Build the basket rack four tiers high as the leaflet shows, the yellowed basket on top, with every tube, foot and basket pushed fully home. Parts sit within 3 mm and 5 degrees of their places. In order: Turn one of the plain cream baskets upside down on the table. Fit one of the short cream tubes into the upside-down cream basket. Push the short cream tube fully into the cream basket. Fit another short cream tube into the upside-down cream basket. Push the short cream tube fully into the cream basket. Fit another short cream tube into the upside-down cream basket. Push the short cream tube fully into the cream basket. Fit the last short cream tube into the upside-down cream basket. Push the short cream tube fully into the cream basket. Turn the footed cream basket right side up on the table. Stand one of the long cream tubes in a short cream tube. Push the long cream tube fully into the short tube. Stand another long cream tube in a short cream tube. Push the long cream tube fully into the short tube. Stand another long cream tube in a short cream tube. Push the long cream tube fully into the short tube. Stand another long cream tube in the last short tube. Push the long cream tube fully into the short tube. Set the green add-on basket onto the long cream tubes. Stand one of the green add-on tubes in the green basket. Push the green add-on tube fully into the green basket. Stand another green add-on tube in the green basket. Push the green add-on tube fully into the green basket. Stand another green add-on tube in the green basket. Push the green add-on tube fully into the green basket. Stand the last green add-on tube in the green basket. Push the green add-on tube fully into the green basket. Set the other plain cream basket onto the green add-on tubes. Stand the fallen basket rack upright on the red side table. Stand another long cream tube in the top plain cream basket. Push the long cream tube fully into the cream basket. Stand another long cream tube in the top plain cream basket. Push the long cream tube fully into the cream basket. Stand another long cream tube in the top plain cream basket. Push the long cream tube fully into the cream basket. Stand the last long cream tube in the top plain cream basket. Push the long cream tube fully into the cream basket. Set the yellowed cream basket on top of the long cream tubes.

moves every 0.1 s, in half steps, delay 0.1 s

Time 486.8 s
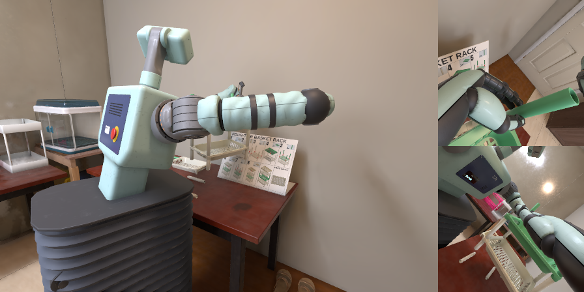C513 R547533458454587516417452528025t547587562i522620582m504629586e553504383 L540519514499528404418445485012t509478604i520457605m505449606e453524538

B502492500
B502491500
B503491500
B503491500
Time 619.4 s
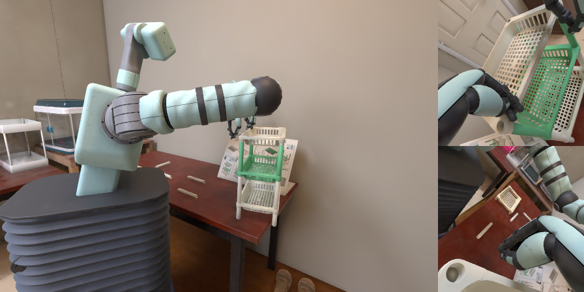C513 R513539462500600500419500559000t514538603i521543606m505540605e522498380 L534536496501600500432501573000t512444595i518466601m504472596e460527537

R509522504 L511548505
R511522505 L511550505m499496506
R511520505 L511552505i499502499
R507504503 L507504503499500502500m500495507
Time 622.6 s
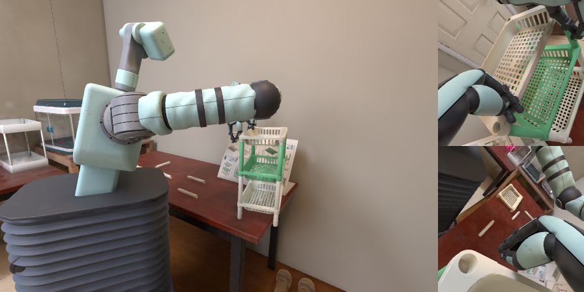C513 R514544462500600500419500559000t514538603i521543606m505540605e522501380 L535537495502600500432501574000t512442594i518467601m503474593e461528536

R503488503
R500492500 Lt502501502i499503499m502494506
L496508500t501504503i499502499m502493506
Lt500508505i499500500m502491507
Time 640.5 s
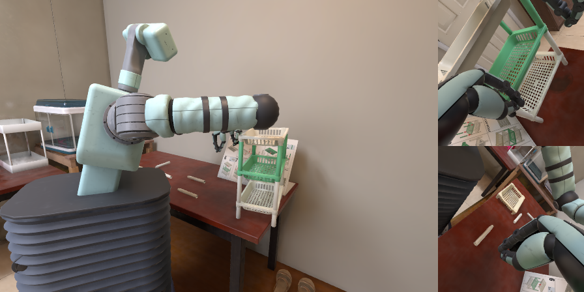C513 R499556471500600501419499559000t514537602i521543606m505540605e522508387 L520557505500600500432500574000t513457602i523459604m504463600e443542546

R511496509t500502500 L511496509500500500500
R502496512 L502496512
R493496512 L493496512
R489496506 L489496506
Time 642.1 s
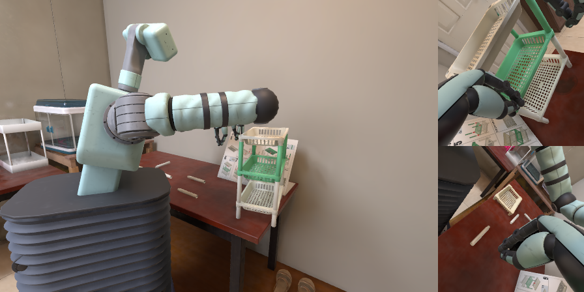C513 R501548472500600501419500559000t514538603i521543606m505540605e522503387 L522549506500600500432500574000t513456602i523459604m504463600e447537546

R550460458 L550454458
R547468461 L547462461
R536478470 L536474470
R518494483 L518492483
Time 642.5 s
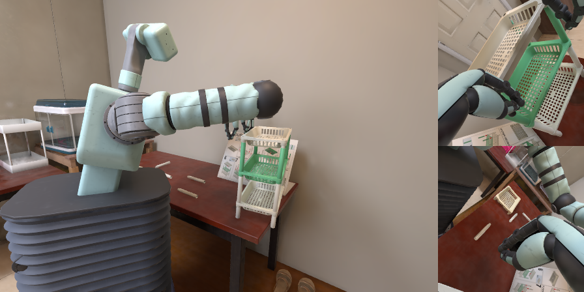C513 R513539463500600501419499559000t514537602i521543606m505540605e522499379 L533540497499600500433499574000t513456602i523459604m504463600e460528537

R504508495 L504506495
R502516501 L501516503
R503518503 L503520503
R502518501 L502518501
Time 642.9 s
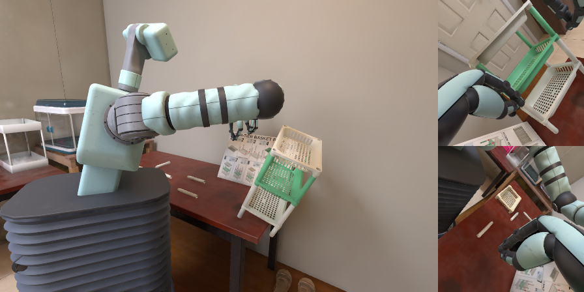C513 R515541462500600501419499559000t514537602i521543606m505540605e522500379 L535541496500600500432500574000t513456602i523459604m504463600e460530536

R500516500 L503516499
R500512500 L502514501
R502510501 L500510500
R502508501 L500508500
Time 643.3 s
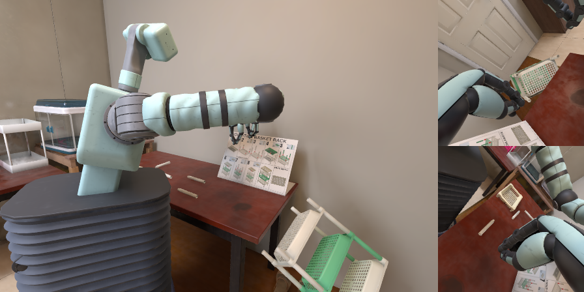C513 R516545462500600501419499559000t514537602i521543606m505540605e522502379 L536546496500600500432500574000t513456602i523459604m504463600e460532536

R502506501 L502506501
R503502503 L502500505
R501498507t500502500 L501498507
R494496508 L494496508
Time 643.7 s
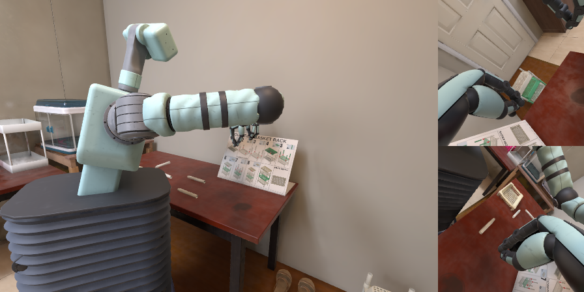C513 R517547463500600501419499559000t514537602i521543606m505540605e522503380 L537548497500600500432500574000t513456602i523459604m504463600e460533535

R487496505 L487496505
R484496496 L484496496
R486498486 L488496486
R494498482 L496496483
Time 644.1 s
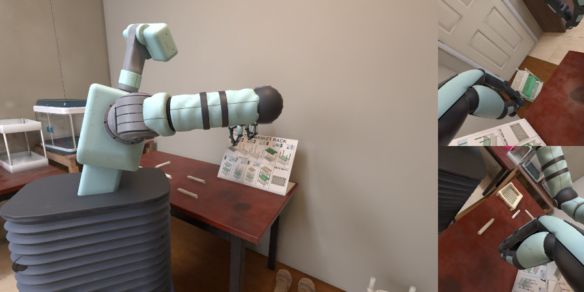C513 R515547464500600501419500559000t514538603i521543606m505540605e522503381 L536548498500600500432500574000t513456602i523459604m504463600e458533537

R505496483 L503498482
R512496488 L510498487
R515498495 L515498495
R513498505 L513496505
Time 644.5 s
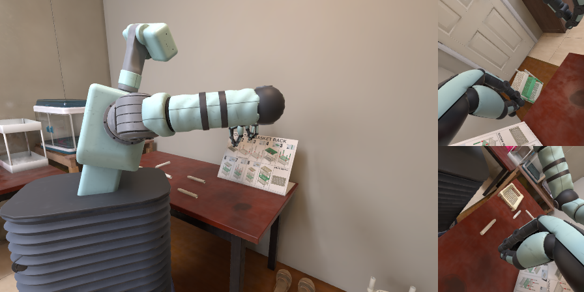C513 R516547461500600501419499559000t514538603i521543606m505540605e522503378 L536548494500600500432500574000t513456602i523459604m504463600e460533535

R508496512 L508496512
R500496515 L499496517
R491498516 L491496516
R485498511 L485496509
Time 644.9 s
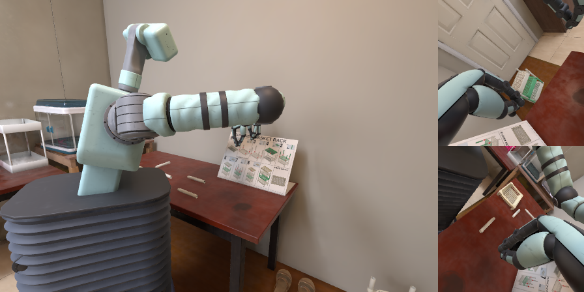C513 R518547463500600501419499559000t514538603i521543606m505540605e522503381 L539548497500600500432500574000t513456602i523459604m504463600e461532534

R480496501 L480496502
R482496492t500501499 L482496492
R486498486 L488496486m500497502
R498498484 L497498486e510506487
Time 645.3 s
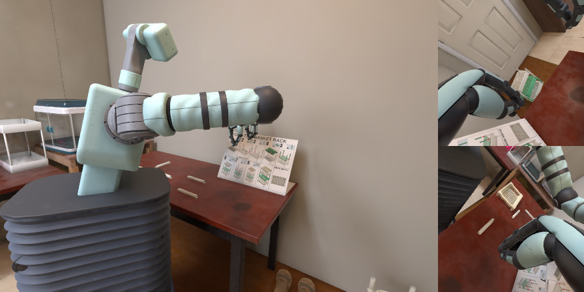C513 R515547464500600501419500559000t514538603i521543606m505540605e522503381 L535548498500600500432500574000t513456602i523459604m504463600e458533537

R507496488 L505498487
R508496497 L509496495
R505498504 L505496504
R502498505
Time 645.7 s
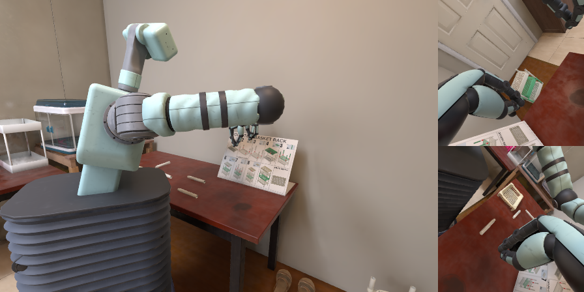C513 R516547462500600501419499559000t514537602i521543606m505540605e522503379 L536548496500600500432500574000t513457602i523459604m504463600e460534535

L499496502
hold
hold
R501514503 L500516504
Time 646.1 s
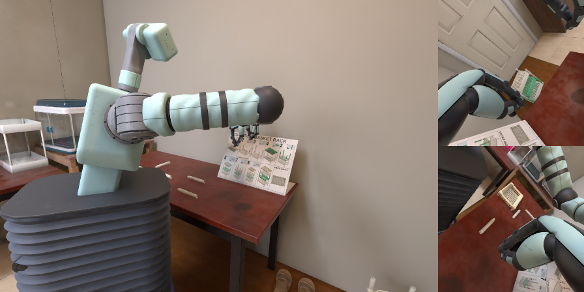C513 R516547463500600501419499559000t514537602i521543606m505540605e522503380 L537548496500600500432500574000t513457602i523459604m504463600e460533535

R501530507 L501532509
R494522508 L494524508
R487504505 L487506505
R484496496 L484496496
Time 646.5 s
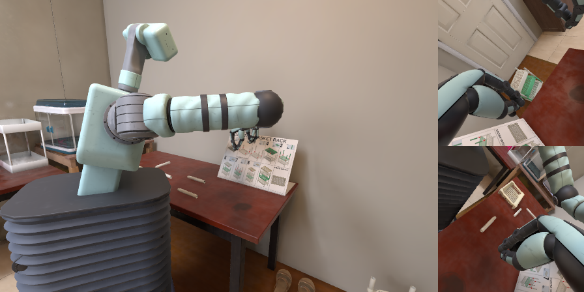C513 R516552464500600500419499559000t514537602i521543606m505540605e522506381 L537553498500600500432500574000t513457602i523459604m504463600e458537536

R486496488t500502500 L486496486
R494498482 L494496482
R503498482 L505496483
R512498488 L514498488
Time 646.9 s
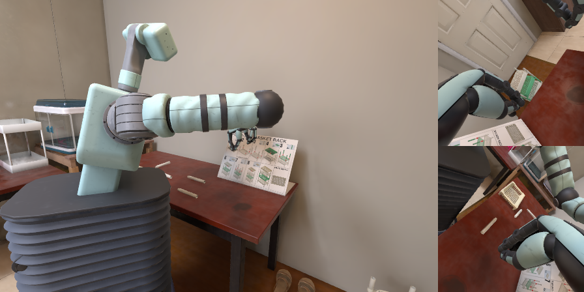C513 R514552462500600501419500559000t514538603i521543606m505540605e522506379 L535553496500600500432500574000t513457602i523459604m504463600e457537536

R515496495 L515498495
R513496505 L511496505
R508498512 L508496512
R499498513 L498496514
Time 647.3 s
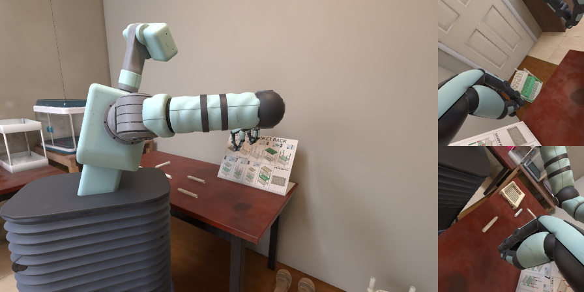C513 R518552461500600501419499559000t514538603i521543606m505540605e522505379 L538553495500600500432500574000t513457602i523459604m504463600e460536533

R489496511 L489496511t496505501
R487496501 L488496502
R490496494 L490496494
R494498493
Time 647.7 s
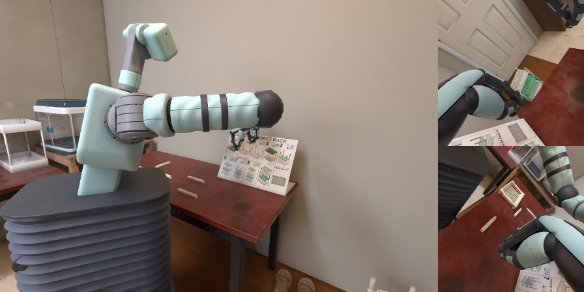C513 R517552463500600500419500559000t514538603i521543606m505540605e522505380 L537553497500600500432500574000t513457602i523459604m504463600e459536535

hold
Rt500501499
hold
hold
L497496497i501500500
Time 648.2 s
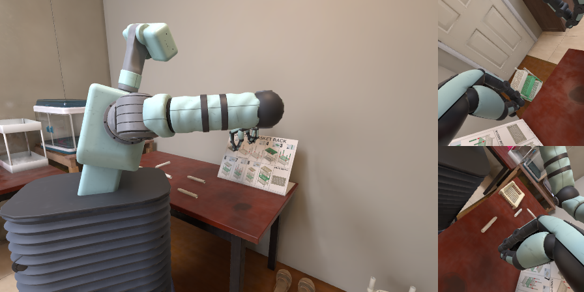C513 R516552463500600501419499559000t514538603i521543606m505540605e522506380 L537553497500600500432500574000t513457602i523459604m504463600e459536535

hold
R496496498
hold
R498496499
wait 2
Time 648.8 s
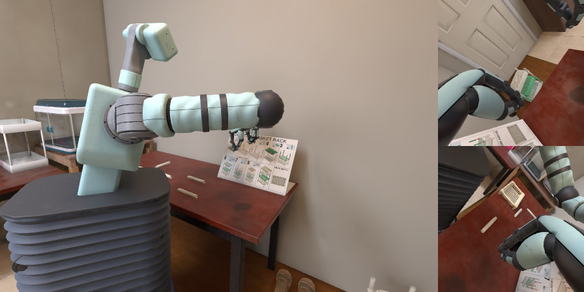C513 R516552463500600501419499559000t514537602i521543606m505540605e522505380 L537553496500600500432500574000t513457602i523459604m504463600e459536535

R500514504 L500516504
R501530507 L502532510
R497522507 L496524509
R488506504 L487506505
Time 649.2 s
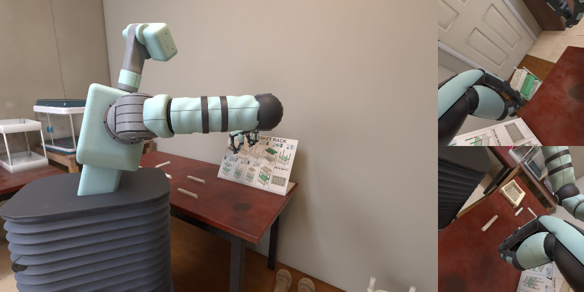C513 R517556464500600501419499559000t514537602i521543606m505540605e523507381 L537557498500600500432500574000t513457602i523459604m504463600e458538534

R483498495 L483496495
R486496488 L486496486
R496496483 L496496483
R505498483 L505496483
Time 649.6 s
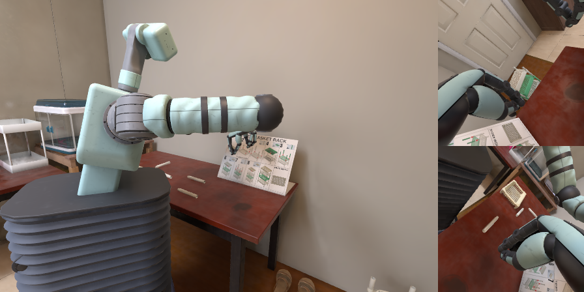C513 R514556463500600501419500559000t514537602i521543606m505540605e523508380 L535558496500600500432500574000t513457602i523459604m504463600e456540536

R512498488 L512498488
R515496495 L515498495
R513496505 L513496505
R508496512 L506496511
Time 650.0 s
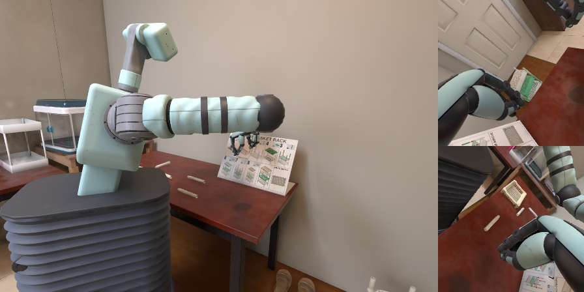C513 R517556461500600501419499559000t514537602i521543606m505540605e523508378 L538558495500600500432500574000t513457602i523459604m504463600e459539533

R499496513 L497496514
R489498511 L491496511
R487498501 L488496502
R490496494 L490496494
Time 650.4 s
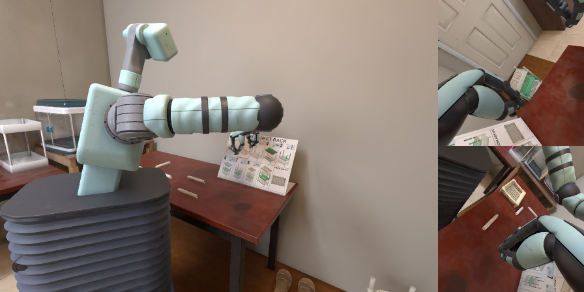C513 R517556464500600500419499559000t514537602i521543606m505540605e523508381 L538558497500600500432500574000t513457602i523459604m504463600e458539534

R494496493i499497499
Rt500502500 L497498497
hold
R498498499
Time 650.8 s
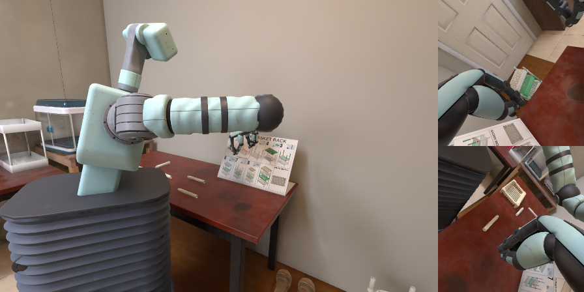C513 R516556463500600501419499559000t514537603i521543605m505540605e523508380 L537558496500600500432500574000t513457602i523459604m504463600e458539534

hold
hold
L496494498
hold
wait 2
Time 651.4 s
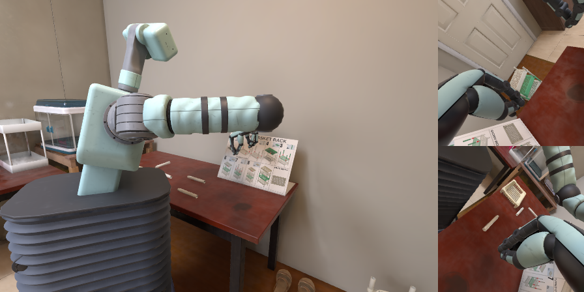C513 R516556463500600501419499559000t514538603i521543606m505540605e523508380 L537557496500600500432500574000t513457602i523459604m504463600e458539535

R502504494502508501500t500499500i499500500m500502500 L493498501502496494500t495507502m499495502
R510512491506516502500t500489501i500509501m501511501 L485500505505490487500t495517503i503490502m500486504
R516518487508522506500t500478501i501518501m501517501 L478504506507484479500t496525503i503480502m499477504e465538518
R519524484510528506500t500477501i500519500m501518500 L473504508507480473500t496528502i501478500m499478502e454546518
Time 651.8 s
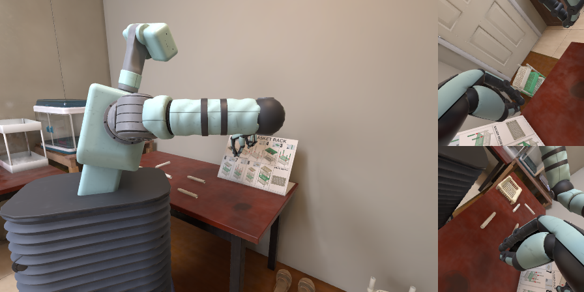C513 R518559462498600503424497565002t514532604i521547606m505547605e523510377 L535558497507600503429503570000t512464603i525454605m504457602e455541536

R522528483513532505500m500515500 L468506509508482471500t499519500i499485499m501483500e449546518
R522530483513532505500i499507499 L468506509509484469500i498492499m501491500e447546513
R522530483513532505500t499498500 L471508507509486469500t501504500i498497500m501496501
R524528484513532505500 L470506509509488467500t502501500i498499500m501499501
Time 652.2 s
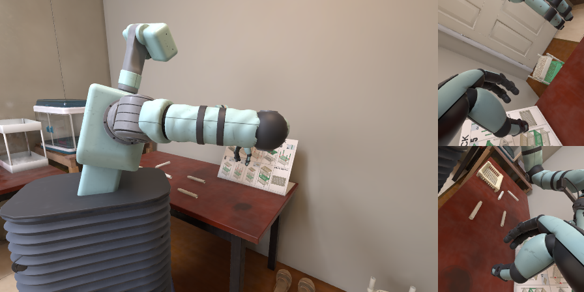C513 R523565459496599513442487581038t514513604i521564606m505564606e522516367 L530560499529595511422516560039t509487604i524435604m504436603e443551541

R522528483513532505500 L470508509510492465500i498500501m501500501
R522530483513532505500t500501500 L470508509510496465500
R522530483513532505500 L471508507510500465500t501499500
R521528485513530505500e488522471 L471508507512502466500i499501500
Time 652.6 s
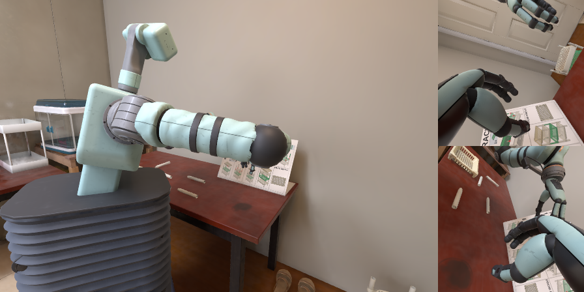C513 R529572456496597524464476590038t513514604i520565606m505565606e519523358 L524561502552583520425533558040t511487604i522435605m505435604e430562541

R521528485513530505500e487522473 L472510510512504466500
R519530484511532505500 L472510510512506466500t501499500i499501500m500500501
R519528484511532505500 L472510510512510466500i499500500
R519526486511528505500 L474510511514512467500
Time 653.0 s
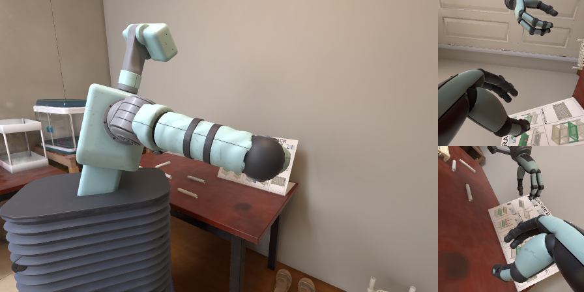C513 R534579453498594533488467594038t513514604i520565606m505565606e516528351 L519563504572565524438545564039t512486604i521436605m505435605e414570539

R515518489509520504500 L474510511515516469500
R509510493506514502500 L474512511514518471500
L476510512514520471500
R498498499 L475508513515522474500
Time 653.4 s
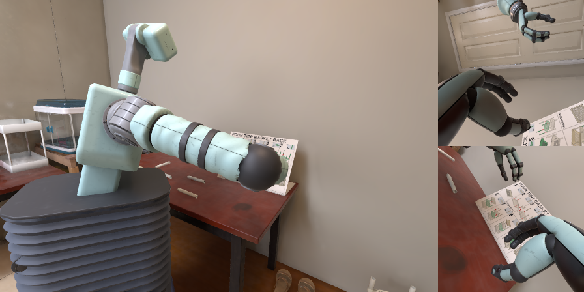C513 R537583451500592539502461592038t513514604i520565606m505565606e514531347 L513565506588544520458550576038t512486604i520435605m505435605e400569542

L476508512516522476500
L476508512515524478500
R498498499 L478508512517526481500
L478506512518528482500
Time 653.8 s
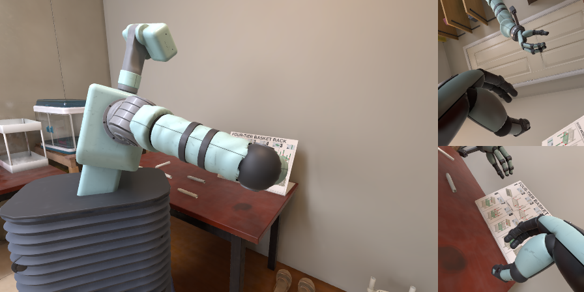C513 R537583451501592539502461592038t513514604i520565606m505565606e514531347 L508567509596526508481545587038t512486604i520435605m505435605e394558551

L478506512518530483500
L478506512518530488500
L479504513519530491500
L480502511519530491500
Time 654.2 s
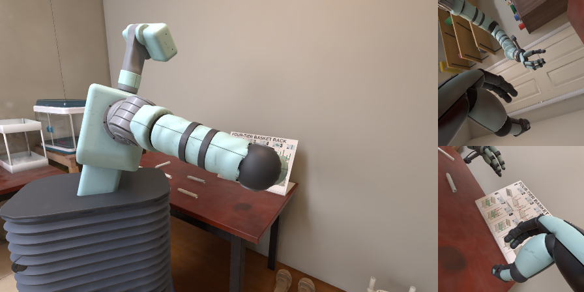C513 R537584451501592539502461592038t513514604i520565606m505565606e514531347 L504568511598515489506533594038t512486604i520435605m505435605e396545558

L480502511520530493500
L482502512519528495500
L489500506513518499500
hold
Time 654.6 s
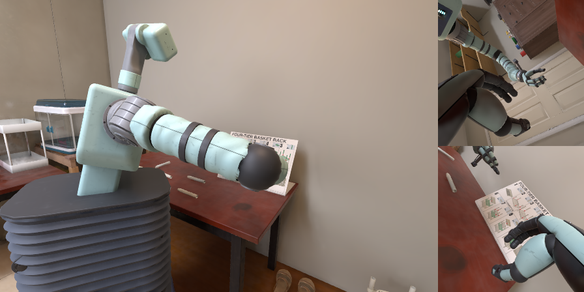C513 R537584451501592539502461592038t513514604i520565606m505565606e514531347 L499570513594513470528518594038t512486604i520435605m505435605e400535561

hold
hold
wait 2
L501498498
hold
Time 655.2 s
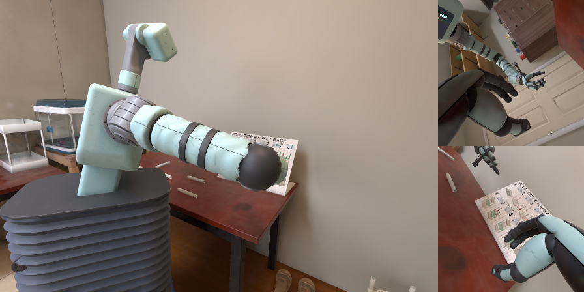C513 R537583451501592539502461592038t513514604i520565606m505565606e514531347 L499570513594514470528518594038t512486604i520435605m505435605e400535561

hold
hold
L490498504509512499500
L481500509520526499500
L481502509523530501500
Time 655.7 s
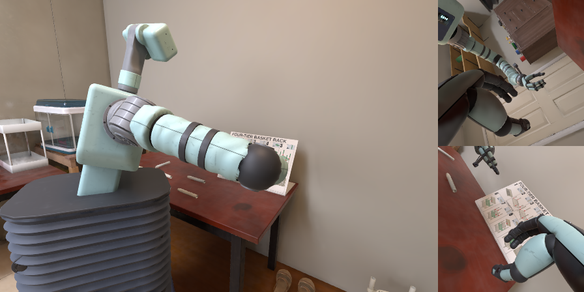C513 R537584451501592539502461592038t513514604i520565606m505565606e514531347 L499570514593514467531515594038t512486604i520435605m505435605e401534562

L481502509523530503500
L480500511523528507500
L483500510525528508500
L483500510524528510500
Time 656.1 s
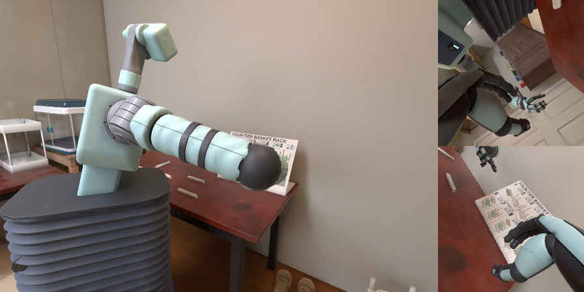C513 R537584451501592539502461592038t513514604i520565606m505565606e514531347 L494571516583524450551501586038t512486604i520435605m505435605e405527563

L482500508523526512500
L482500508525524513500
L482500508527524513500
L482498508526522515500
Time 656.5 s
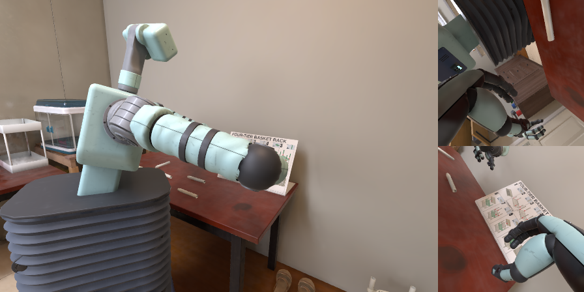C513 R537584451501592539502461592038t513514604i520565606m505565606e514531347 L490573518570540441568491573038t512486604i520435605m505435605e409522563

L484498507525522517500
L484500507527520518500
L482500506527518518500
L482498506527518520500
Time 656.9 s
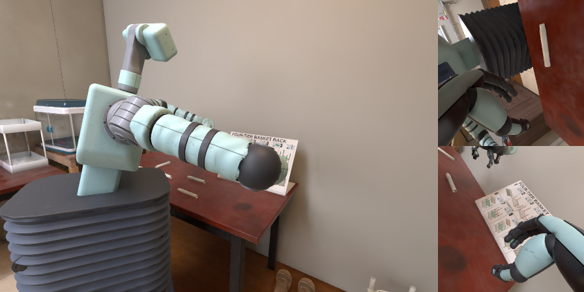C513 R537584451501592539502461592038t513514604i520565606m505565606e514531347 L486574520553560440580487559038t512486604i520435605m505435605e414517563

L483498504528516522500
L483500504528514522500
L483500504528514522500
L483500504528512522500
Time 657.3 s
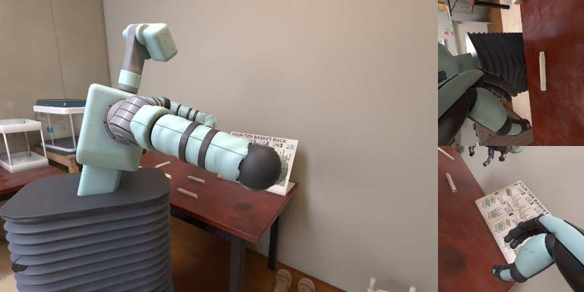C513 R537584451501592539502461592038t513514604i520565606m505565606e514531347 L481575522535578449588490546038t512486604i520435605m505435605e419514562

L482500501528510522500
L484502502528508522500
L483502504529508523500e540486486
L483502504529506523500
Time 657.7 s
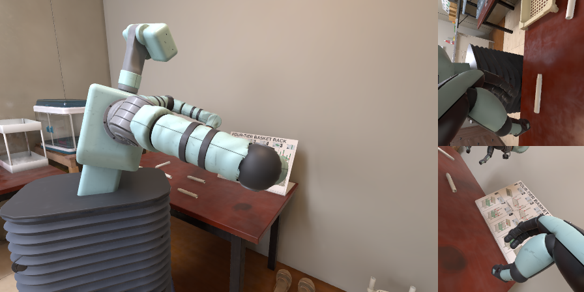C513 R537584451501592539502461592038t513514604i520565606m505565606e514531347 L478576523517592465593497537038t512486604i520435605m505435605e426512560

L484502502529504523500
L481502503529502523500
L483500504526502521500
L488500502519502517500
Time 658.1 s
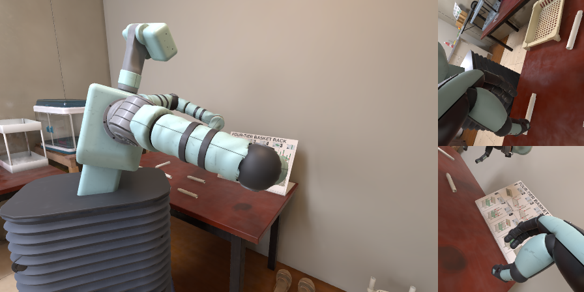C513 R537584451501592539502461592038t513514604i520565606m505565606e513531347 L473578525499599486594505534038t512486604i520435605m505435605e433509558

L494500500511500509500
L494500498505500504500
L496498498502500501500
hold
